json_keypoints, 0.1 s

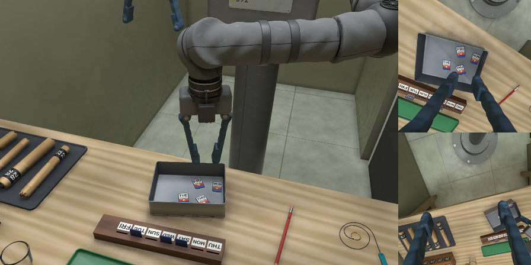R 354 -217 328, 0 0 -100, 10 100 0, 124. L 559 -20 122, 4 3 -100, -35 94 1, 26. Camera 1090 134 613, -75 -24 -61, -30 95 0
{"right": {"points": [354.4, -217.3, 448.0, 347.5, -289.1, 328.0, 361.2, -145.8, 327.9]}, "left": {"points": [554.6, -23.5, 241.4, 551.4, 1.6, 121.9, 567.2, -41.4, 121.2]}}

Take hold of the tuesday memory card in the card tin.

{"right": {"points": [354.3, -217.6, 447.9, 347.4, -289.2, 327.9, 361.2, -145.9, 328.0]}, "left": {"points": [586.2, -51.4, 211.2, 585.1, -27.5, 91.4, 603.5, -69.5, 91.6]}}
